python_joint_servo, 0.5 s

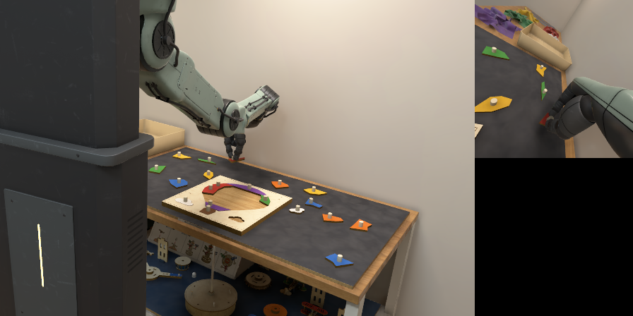R joints 4 53 43 34 -80 -65, 813 65 63, 0 0 -100, 50 87 0, 0, tips 20 41 149, 22 67 150, 8 53 83, -13 49 74. Torso joints 553. Base. Camera -655 -477 579, 89 32 -32, 36 -93 8
arm.servo_j([0.075, 0.921, 0.759, 0.585, -1.396, -1.143])
arm.gripper.move(0.000)
arm.move_thumb(0.020, 0.041, 0.149)
arm.move_index(0.022, 0.067, 0.150)
arm.move_middle(0.008, 0.053, 0.083)
arm.move_ring(-0.013, 0.049, 0.074)
torso.move(0.553)
base.move(0.000, 0.000, 0.000)

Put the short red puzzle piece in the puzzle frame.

arm.servo_j([0.075, 0.924, 0.761, 0.585, -1.402, -1.139])
arm.move_thumb(0.020, 0.047, 0.147)
arm.move_index(0.023, 0.061, 0.148)
arm.move_middle(0.008, 0.053, 0.079)
arm.move_ring(-0.013, 0.050, 0.069)
